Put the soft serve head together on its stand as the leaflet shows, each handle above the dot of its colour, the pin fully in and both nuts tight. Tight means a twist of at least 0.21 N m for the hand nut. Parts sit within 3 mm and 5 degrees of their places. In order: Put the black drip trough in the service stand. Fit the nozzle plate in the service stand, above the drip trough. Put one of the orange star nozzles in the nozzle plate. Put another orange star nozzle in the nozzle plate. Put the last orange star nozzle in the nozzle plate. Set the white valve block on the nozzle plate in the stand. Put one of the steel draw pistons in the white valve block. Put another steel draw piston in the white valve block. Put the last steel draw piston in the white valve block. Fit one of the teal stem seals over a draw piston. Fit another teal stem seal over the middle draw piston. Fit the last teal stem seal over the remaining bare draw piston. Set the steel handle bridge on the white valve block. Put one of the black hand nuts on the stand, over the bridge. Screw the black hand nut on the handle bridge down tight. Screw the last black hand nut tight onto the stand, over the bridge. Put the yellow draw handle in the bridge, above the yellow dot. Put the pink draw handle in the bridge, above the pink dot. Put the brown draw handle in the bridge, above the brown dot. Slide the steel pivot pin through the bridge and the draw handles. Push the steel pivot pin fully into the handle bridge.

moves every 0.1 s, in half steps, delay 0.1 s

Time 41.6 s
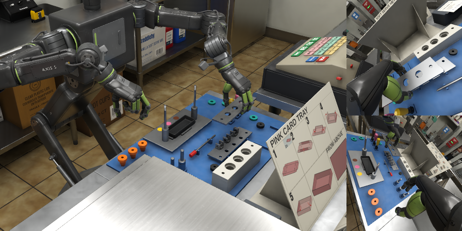C533 R466668519501600501600499496055t515512625i524582625m506582625r490540566l479539560e368635510 L551689563501600500421501561050t515486624i523422625m506422625r490458556l478458551e539649655

L401452512
L402454514
L402454514
L404456513e492474467
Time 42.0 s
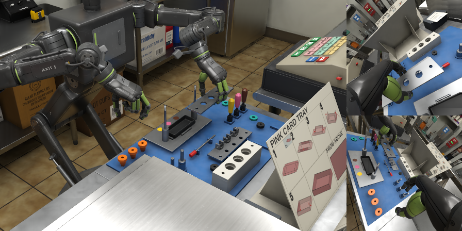C533 R466668519501600501600499496055t515512625i524582625m506582625r490540566l479539560e368635510 L530680566501600499421501561050t515486624i523422625m506422625r490458556l478459551e539645653

L409462511e488470462
L419470510
L432488511
L448496508e490484476
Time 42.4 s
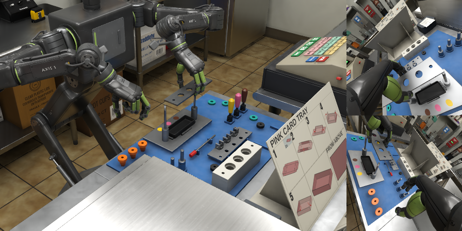C533 R466668519501600501600499496055t515512625i524582625m506582625r490540566l479539560e368634510 L511674568501600500421501562050t515486624i523422625m506422625r490458556l478459551e537640646

L470510505e494484487
L489514504e496488495
L497508503e500498500
Le500498500
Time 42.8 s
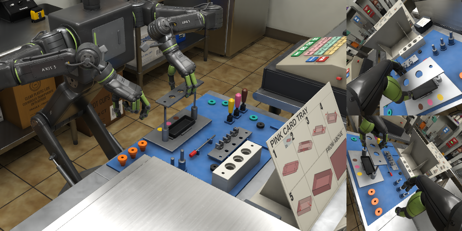C533 R466668519501600501600499496055t515512625i524582625m506582625r490540566l479539560e368634509 L506677569501600500421500561050t515486624i523422625m506422625r490458556l478459551e535638643

hold
hold
hold
L501500504498500501500
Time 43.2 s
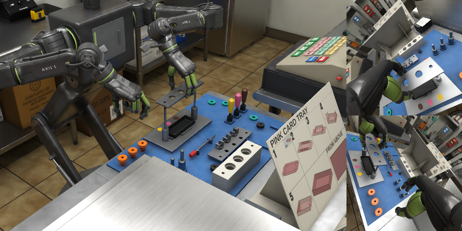C533 R466668519501600501600499496055t515512625i524582625m506582625r490540566l479539560e368634510 L506677569500600500421500561050t515486624i523422625m506422625r490458556l478459551e535637643

L503504503499500503500
L501506504499500503500
L499504504
L497502505
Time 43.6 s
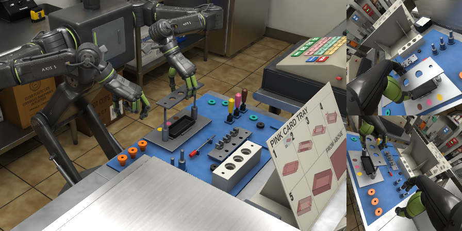C533 R466668519501600501600499496055t515512625i524582625m506582625r490540566l479539560e368634510 L506679569499600499421500561050t515486624i523422625m506422625r490458556l478459551e536639643

hold
L498496501
L499496498
L502496499
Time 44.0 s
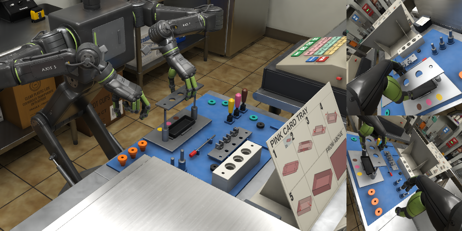C533 R466668519501600501600499496055t515512625i524582625m506582625r490540566l479539560e368634510 L506680569499600499421500562050t515486624i523422625m506422625r490458556l478459551e536639643

L505496503
L504496505
L502496508
L500498506
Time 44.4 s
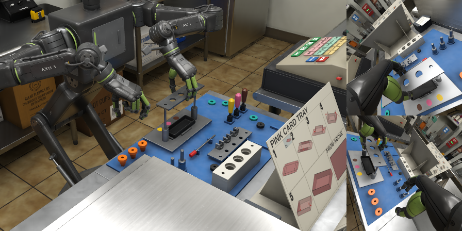C533 R466668519501600501600499496055t515512625i524582625m506582625r490540566l479539560e368634510 L506680569499600499421500562050t515487624i523422625m506422625r490458556l478459551e536640644

L497500503
L497502503
L499502503
hold
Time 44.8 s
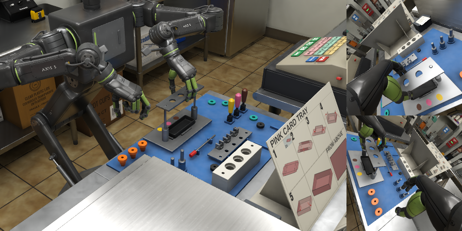C533 R466668519501600501600499496055t515512625i524582625m506582625r490540566l479539560e368634509 L506681569499600499421500561050t515487624i523422625m506422625r490458556l478459551e536640644

hold
hold
L499508503
L499522503
L499540503498502501500
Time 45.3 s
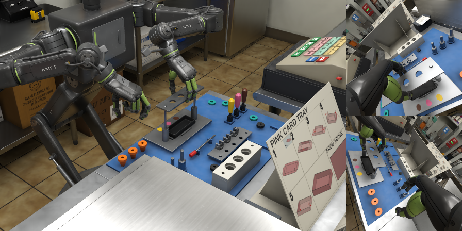C533 R466668519501600501600499496055t515512625i524582625m506582625r490540566l479539560e368634510 L506683569499600499421500561050t515487624i523422625m506422625r490458556l478459551e536641644

L499554503
L499562504e498532501
L499558503i499519496m499519495r500499499e497526499
L501544502
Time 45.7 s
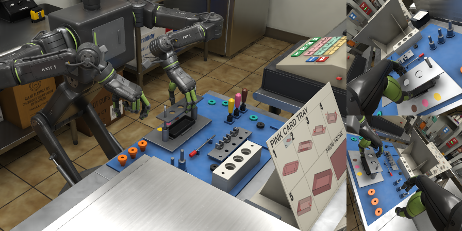C533 R466668519501600501600499496055t515512625i524582625m506582625r490540566l479539560e368634510 L506695569499600499422500562050t515487624i523422625m506422625r490458556l478459551e536648644

L499530503
L499512503
L499508504t502470493i499514497m500515496
Lt501490499i500505499m500505499
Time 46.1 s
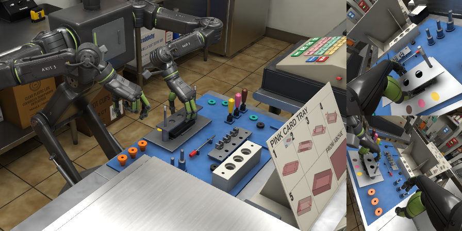C533 R466668519501600501600499496055t515512625i524582625m506582625r490540566l479539560e368634510 L506703569499600498422500562050t515487624i524422625m506422625r490457556l478458551e536652644

Lt500501500i500499500m500499500
Lt500503500i500497500m500497500
Lt500504500i500495500m500495500
Lt500510500i500488500m500488500r500502504l501501504
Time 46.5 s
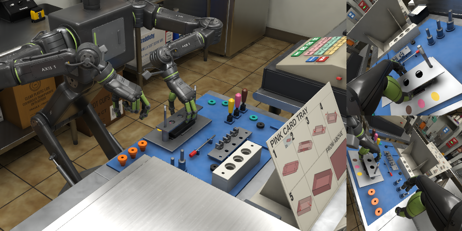C533 R466668519501600501600499496055t515512625i524582625m506582625r490540566l479539560e368634509 L506703569499600498422500562055t515489624i524420625m506420626r490457556l478458551e536652645

Lt500507500i499493500m500493500r500501503l500501503
Lt500503500r500502506l501502505
Rt500505500i500495500m500495500 L501496502t500495500i500505500m500505500r500501508l501502506
R500494508i500498500m500498500r500500499l500500499 L501482502i500505500l501501505
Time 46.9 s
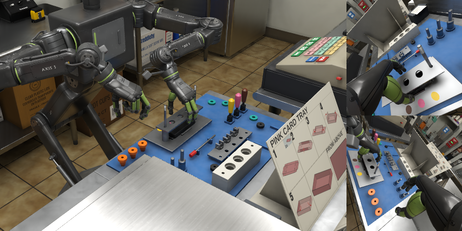C533 R466668519501600501600499496055t515512625i524582625m506582625r490540566l479539560e368634509 L506703569499600498422500562071t515497624i524411625m506411626r490459560l478460554e536652645

R503494516500504500500i500497500m500496500r499500500l501500500 L501464504t500495500i500505500m500505500r500500503
R506514527500508500500t500504500i500497500r500500499 L509444514499506498500t500496500i500503500m500504500
R510540539498510501500t500499500i500499500m501500500r500500501 L520432530500512500500t500498500m500501500
R512564546498516501500t500499500m500499500 L534430550500518500500t500490500i500506500m500505499r500500498l500500499e521458573
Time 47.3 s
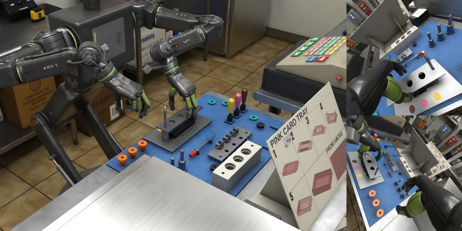C533 R467669522501600501600499493046t515517625i524578626m506578625r490540566l479539560e369634509 L507696569499600498423501563059t515491625i524417625m506417626r490460566l479461559e537649646

R514580552499522498500t500499500 L547434565500522500500t500497500i500502500m500502499r501500500l500500501e521462602
R515588556499524498500m500499500 L555442575502526499500t499500500i500499500m501500500r500500501l500500501e513472617
R515590554500524500500 L558450578502528499500r500500501e503482625
R512588546500524500500i500499500e565520488 L558454578500528500500t500502500m500498500
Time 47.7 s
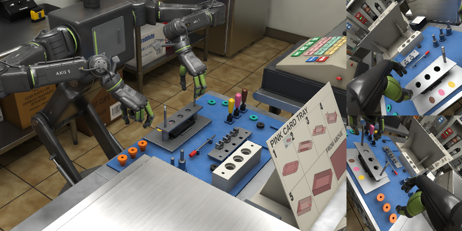C533 R470686532501600500598499478046t515516625i524578626m506577625r490540567l479539560e375636507 L517682582500600499434501575052t515486625i524420625m506420625r490460566l479461560e541641667

R510580539499520498500 L560454580500528500500
R506570527499514498500r500500499 L561458582500530500500
R503558516500510500500 L560460580502528499500
R500540508 L557462575502526499500
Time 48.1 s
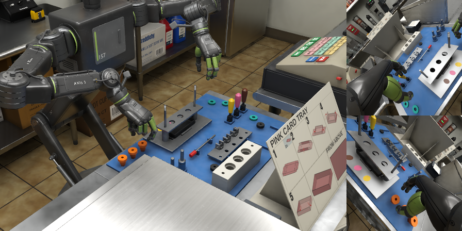C533 R473704540501600500593499464046t515516625i524577626m507577625r490540566l479539560e387642505 L530673600499600499452501588055t515488625i524418625m506418625r490460566l479461560e537640695

R499528503 L551468570500522500500
L544480560500516500500
R497502499 L534492548502512499500
L522504531502508499500
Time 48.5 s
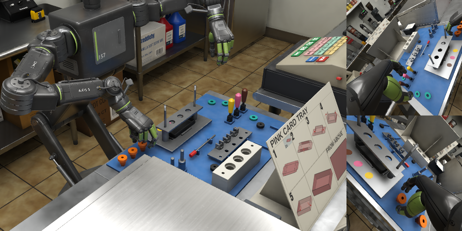C533 R473711542501600501593499462046t515516625i524577626m507577625r490540566l479539560e390645505 L541667615499600499467501594055t515488625i524418625m506418625r490460566l479461560e530640710

L511512515500504500500
R498498501 L504510507500502500500
L499502503
hold
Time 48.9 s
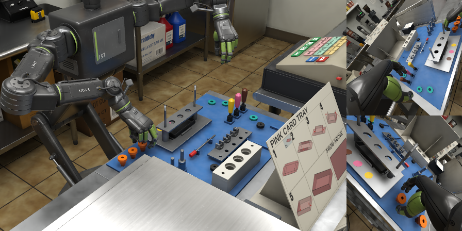C533 R473711541501600501593499462046t515516625i524577626m507577625r490540566l479539560e390645505 L545668619499600500471500596055t515488625i524418625m506418625r490460566l479461560e528642714

hold
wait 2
R497498497 L497498497
hold
hold
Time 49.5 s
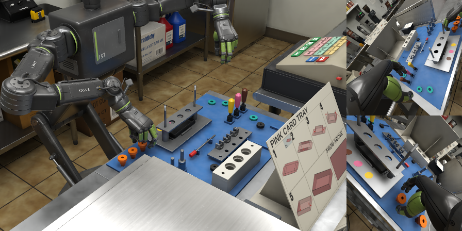C533 R473711541501600501593499462046t515516625i524577626m507577625r490540566l479539560e390645505 L545668619499600500471500596055t515488625i524418625m506418625r490460566l479461560e528642714

hold
R499502503
R499506503t500505500i500495500m500495500
hold
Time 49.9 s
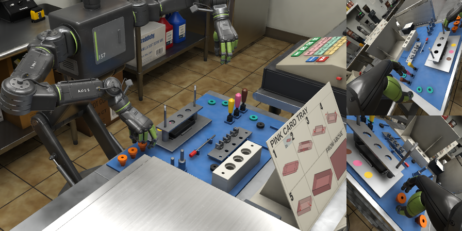C533 R473711541501600501593499462046t515516625i524577626m507577625r490540566l479539560e390645505 L545668619499600500471500596055t515488625i524418625m506418625r490460566l479461560e528642714

Rt500505500i500495500m500495500
Rt500505500i500494500m500495500
Rt500505500i500494500m500495500
Rt500505500i500494500m500495500
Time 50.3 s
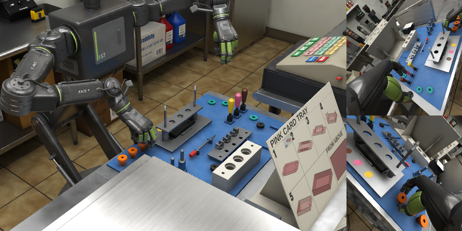C533 R473712541501600501593499462031t515523625i524569626m507569625r490540566l479539560e390646505 L545668619499600500471500596055t515488625i524418625m506418625r490460566l479461560e528642714

Rt500505500i500494500m500495500
Rt500501500i500499500m500495500
Rt500504499i499498499m500499500
Rt500509498i499496499m500499499r500500499l500500499
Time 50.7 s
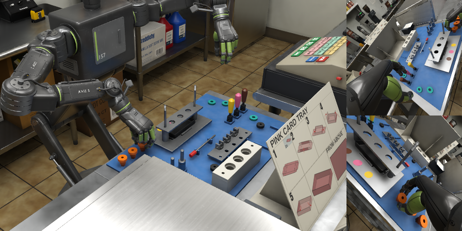C533 R473712541501600501593499462026t515524625i524566626m507565626r490540566l479539560e390646505 L545668619499600500471500596055t515488625i524418625m506418625r490460566l479461560e528642714

Rt501513497i499494498m500497498r500500497l500500497
Rm499496498
Ri499493498m499495498r500500497l501500497
Rr500500497
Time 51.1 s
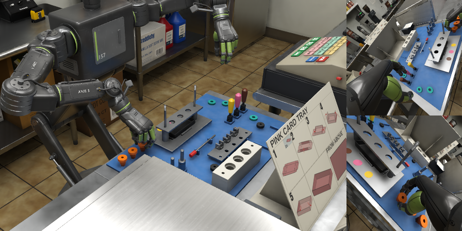C533 R473712541501600501593499462024t515526625i524566625m506565625r490540563l479539557e390646505 L545668619499600500471500596055t515488625i524418625m506418625r490460566l479461560e528642714

R498496501t502512497i499492498l501501498
R498484501r500500497l500500498
R499468503l500500498
R498448507500502500500r500501497l500500498e501468502
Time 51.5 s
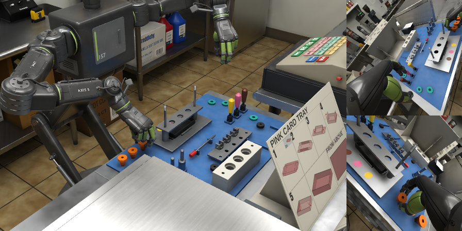C533 R473710541501600501593499462024t515527624i524566625m506565625r490540560l479539554e389645505 L545668619499600500471500596055t515488625i524418625m506418625r490460566l479461560e528642714

R497432516t501512497l500501498
R496422535500502500500m500495498r500501498
R499420551500504500500
R510430566
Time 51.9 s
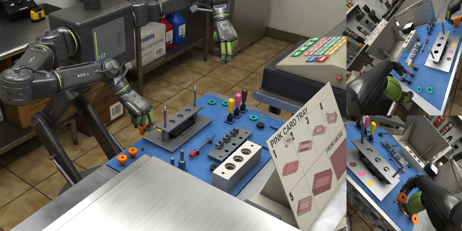C533 R472695546501600500592499461023t515527624i524566625m506565625r490541557l479540552e391638505 L545668619500600500471500596055t515488625i524418625m506418625r490460566l479461560e528642714

R522442577500502500500r499501499l500501499e594450513 L498498501
R537458579500504500500e612452522
R553470576502504499500e617464533
R570484564502504499500m500495499r500502499e612478538
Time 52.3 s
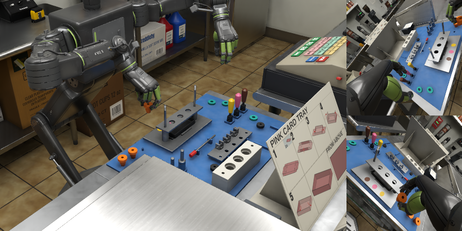C533 R478684562501600500591499458023t515527624i524566625m506565625r490542556l478541551e410628508 L545668619499600500471500596055t515488625i524418625m506418625r490460566l479461560e528642714

R582494550e601490542
R588502535501504497500e586502542
R591506528501504497500e576508541
R583512524e567512542
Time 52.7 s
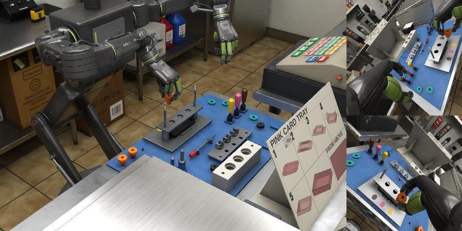C533 R497684573501600501589499455023t515527624i524566625m506565625r490543556l478541551e432625517 L545669619499600500471500596055t515488625i524418625m506418625r490460566l479461560e528642714

R570518522499502498500
R550526518
R531532513
R514530506501500497500
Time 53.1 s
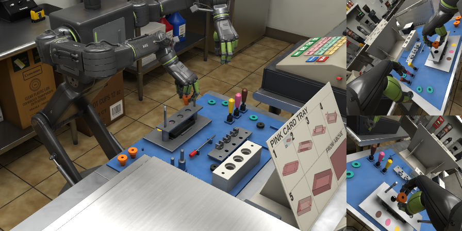C533 R511689578501600501589499454023t515527624i524565625m506565625r490543556l478541551e445629525 L545668619499600500471500596055t515488625i524418625m506418625r490460566l479461560e528642714

R502522499
R497510497
hold
hold
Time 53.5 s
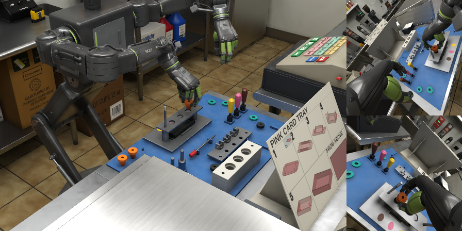C533 R513693578502600501589499454023t515527624i524565625m506565625r490543556l478541551e447632526 L545668619500600500471500596055t515488625i524418625m506418625r490460566l479461560e528642714

Rt502515496i498490497m500494497
R496502499499500498500t503524492i498486496m500490496r500499501l500500501
R494508500t504529490i498483495m500488495r500500501
R494510500499500498500
R496508501m500488495r500500499l500500499
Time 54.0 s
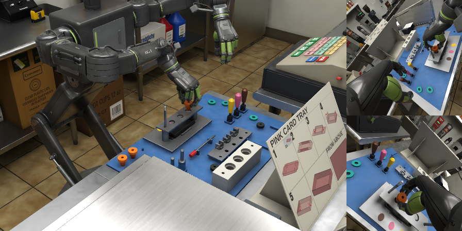C533 R513694578503600501589498454022t515527624i525565626m506564625r490543557l478541552e447633525 L545668619499600500471500596055t515488625i524418625m506418625r490460566l479461560e528642714

R498508501
R498510501
R497510499
R496508499
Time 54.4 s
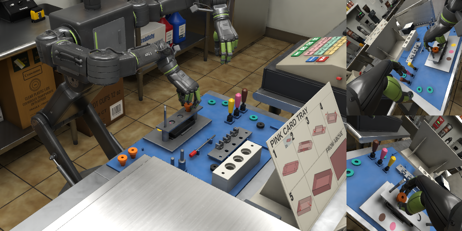C533 R513697578503600501589498454022t515527624i525565626m507564625r490543556l478541551e447634525 L545668619499600500471500596055t515488625i524418625m506418625r490460566l479461560e528642714

hold
R494502502
R494502500
R495502497
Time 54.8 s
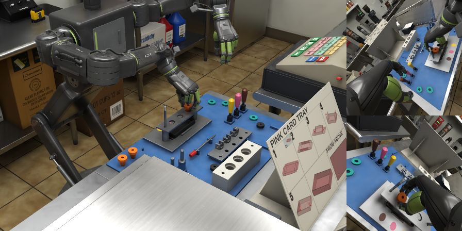C533 R512697578504600501589497454022t515527624i525565626m507564625r490543556l478541551e447635525 L545668619499600500471500596055t515488625i524418625m506418625r490460566l479461560e528642714

R499502496
R504500499
R501498504
R499498504e507490508
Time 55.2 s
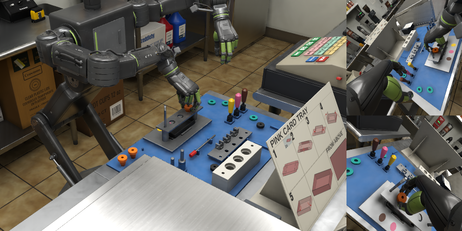C533 R513698578503600501589498454022t515527624i525565626m507564625r490543556l478541551e447636525 L545668619499600500471500596055t515488625i524418625m506418625r490460566l479461560e528642714

R496500501e504494505
R496502499
R496504499t505529489i496483494
R496506499
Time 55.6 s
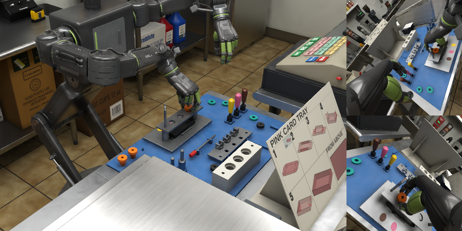C533 R513699578503600501589498454022t514527624i525565626m507564625r490543556l478541551e448635526 L545668619499600500471500596055t515488625i524418625m506418625r490460566l479461560e528642714

hold
hold
hold
Rt502515496i499491497m500494498
Rt499500500i500499500m500499500
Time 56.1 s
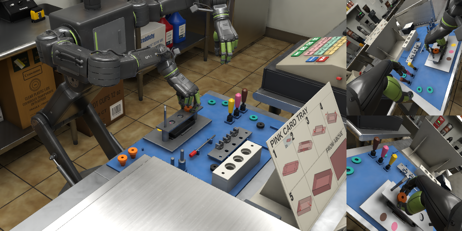C533 R512699578503600501589498454022t515528624i524565626m506564625r490543556l478541551e448636526 L545668619499600500471500596055t515488625i524418625m506418625r490460566l479461560e528642714

Rt500498500i500502500m500502500
Rt500496500i499504500m500504500
Rt500491500i500510500m500510500r500499502l500499501
Rt500491499i500509499m500510500r500498506l501498505
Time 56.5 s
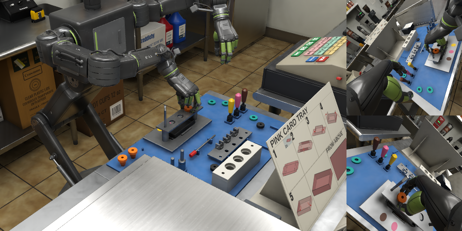C533 R512699578503600501589498454028t515525625i524568626m506566625r490543556l478541551e448636526 L545668619499600500471500596055t515488625i524418625m506418625r490460566l479461560e528642714

Ri500505499m500506500r500499505l501499504
Rt500499500r500499503
R497490499t500499500i500502500m500502500r500500502l501499504
R497476499r500500502
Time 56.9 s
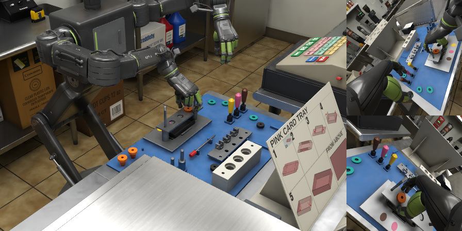C533 R512699578503600501589498454044t515516624i524576625m506576625r490541561l478540555e448636526 L545668619499600500471500596055t515488625i524418625m506418625r490460566l479461560e528642714

R495456497r500500502l500500504
R492434494r500500502l500500502
R480422483r500500502
R465422467498498501500r500500502e452452475
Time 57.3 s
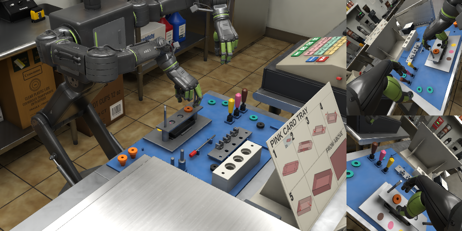C533 R512691578503600501589497454047t515516624i524578625m507577625r490541564l479539559e446631525 L545668619499600500471500596055t515488625i524418625m506418625r490460566l479461560e528642714

R449434451e431458461
R437450440501498502500e416476453
R429466432501496502500t500501500e405492452
R426478431e398502454
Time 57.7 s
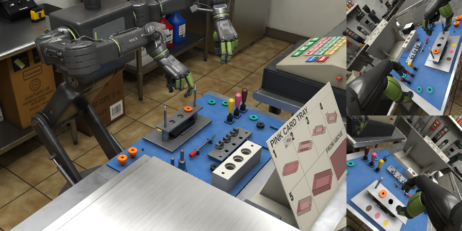C533 R502677568503600500589497455047t515516624i524578625m507577625r490541566l479539560e431623517 L545668619499600499471500596055t515488625i524418625m506418625r490460566l479461560e528642714

R426486429501498502500e393512460
R426496429499496503500e389518467
R426506429e385526475
R426518431501498502500e384534484
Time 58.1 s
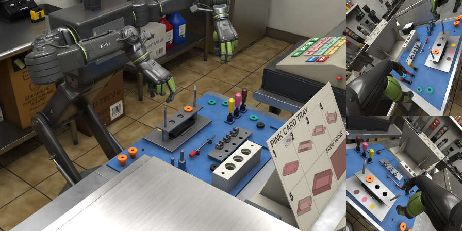C533 R486674552502600500591498458046t515516624i524578625m507577625r490541566l479539560e408625508 L545668619499600500471500596055t515488625i524418625m506418625r490460566l479461560e528642714

R432534435501498502500e391540492
R440550443e404540501
R452566452499496503500
R462578464
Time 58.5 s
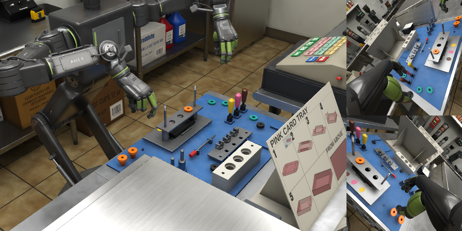C533 R472681538502600500591498459046t515517624i524578625m507577625r490541566l479539560e384633506 L545668619499600500471500596055t515488625i524418625m506418625r490460566l479461560e528642714

R471584475500498500500
R481584485 L498498501
R489574491
R495562497500498500500
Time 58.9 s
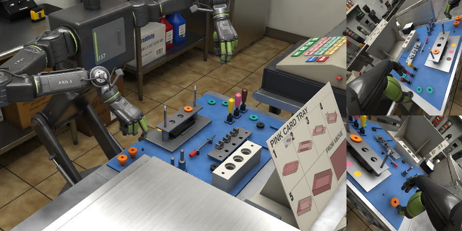C533 R466699532501600501592499461046t515517624i524578625m507577625r490541566l479539560e374642507 L545668619499600500471500596055t515488625i524418625m506418625r490460566l479461560e528642714

R498546501
R498532501
R498518501
hold
